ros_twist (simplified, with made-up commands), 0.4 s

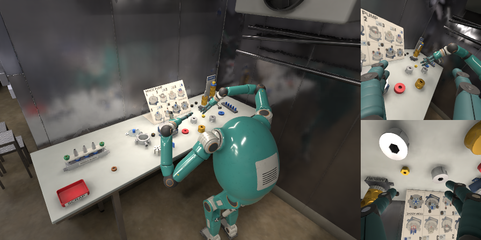R 536 -106 122, 50 23 -84, -42 91 0, 100, tips 0 -59 145, 12 58 147, -12 58 147. L 376 235 238, 60 -80 -7, -71 -57 41, 126, tips 0 75 145, 12 -74 147, -12 -74 147. Base. Camera -654 872 960, 72 -44 -53, -50 -87 4

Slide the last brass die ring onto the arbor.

right_twist: {linear: {x: -0.164, y: 0.164, z: -0.026}, angular: {x: -0.01, y: 0.00, z: 0.22}}
right_gripper: {position: 0.101}
right_thumb: {thumb_x: 0.000, thumb_y: 0.000, thumb_z: 0.000}
right_index: {index_x: 0.000, index_y: 0.000, index_z: 0.000}
right_middle: {middle_x: 0.000, middle_y: 0.000, middle_z: 0.000}
left_twist: {linear: {x: 0.000, y: 0.000, z: 0.000}, angular: {x: 0.00, y: 0.00, z: 0.00}}
left_gripper: {position: 0.126}
left_thumb: {thumb_x: 0.000, thumb_y: 0.000, thumb_z: 0.000}
left_index: {index_x: 0.000, index_y: 0.000, index_z: 0.000}
left_middle: {middle_x: 0.000, middle_y: 0.000, middle_z: 0.000}
cmd_vel: {linear: {x: 0.000, y: 0.000}, angular: {z: 0.000}}
